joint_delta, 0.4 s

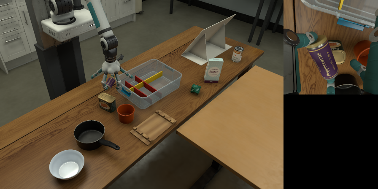R joints 5 37 110 -1 34 38, 558 -47 154, 0 -1 -100, 74 -68 0, 89, tips 0 -53 147, 111 -36 131, 30 42 147, -31 43 147, -113 -37 129. Torso joints 754. Base. Camera 1462 -750 1011, -53 56 -64, 72 70 1

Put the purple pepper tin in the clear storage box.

R392544406506551334485t500508499i503499497m500500500r505489499l500500500 B500500500
